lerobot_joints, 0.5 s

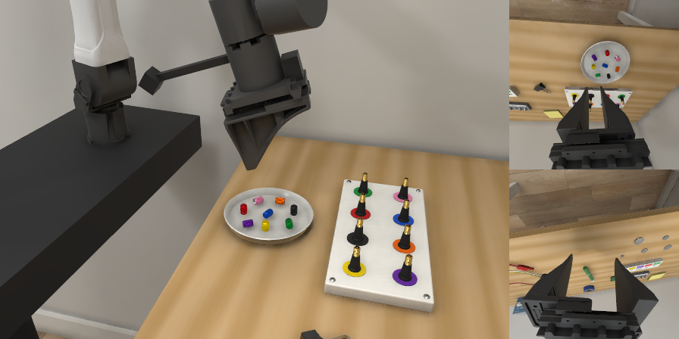R joints -13 -4 133 29 77 -3, 338 -325 75, 40 14 -91, 9 98 19, 75. L joints 17 1 117 46 98 30, 345 213 116, 30 5 -95, -23 97 -2, 22. Camera 523 -261 392, -30 81 -50, 94 34 -1
{"right_j1.pos": -12.6, "right_j2.pos": -4.1, "right_j3.pos": 133.3, "right_j4.pos": 29.2, "right_j5.pos": 77.0, "right_j6.pos": -2.8, "right_grip.pos": 100, "left_j1.pos": 17.4, "left_j2.pos": 0.6, "left_j3.pos": 117.2, "left_j4.pos": 46.5, "left_j5.pos": 97.9, "left_j6.pos": 30.0, "left_grip.pos": 29}

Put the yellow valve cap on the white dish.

{"done": true}
